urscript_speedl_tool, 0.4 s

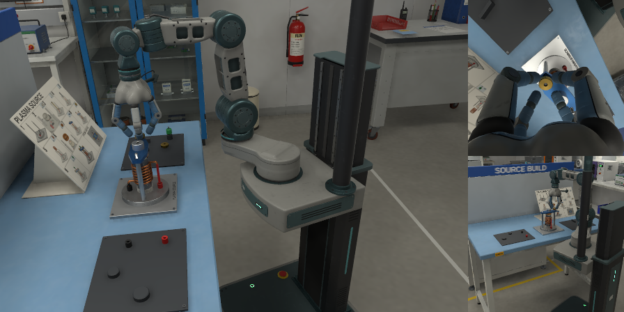R -298 474 1058, 0 100 0, 23 0 -97, 38, tips 0 -28 157, 28 0 157, 0 29 157, -28 0 157. Base. Camera 1552, -1 47 88, 100 3 0

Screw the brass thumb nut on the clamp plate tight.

speedl(in_tool([0.000, 0.000, 0.016, -0.01, 0.01, -1.97]), a=5)
rq_move(195)
set_thumb([0.000, 0.000, 0.000])
set_index([0.000, 0.000, 0.000])
set_middle([0.000, 0.000, 0.000])
set_ring([0.000, 0.000, 0.000])
set_base([0.000, 0.000, 0.000])
